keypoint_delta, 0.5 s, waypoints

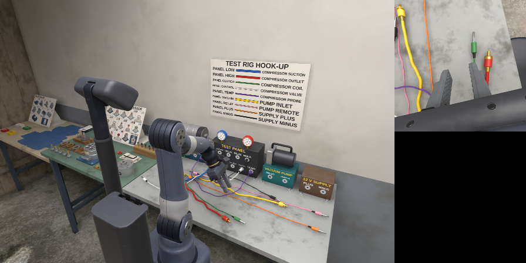R 118 684 890, 44 87 -22, -46 1 -89, 29. Base. Camera 1643, -1 41 91, 100 3 0

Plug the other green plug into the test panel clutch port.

R536584466492501467472501482 B500500500
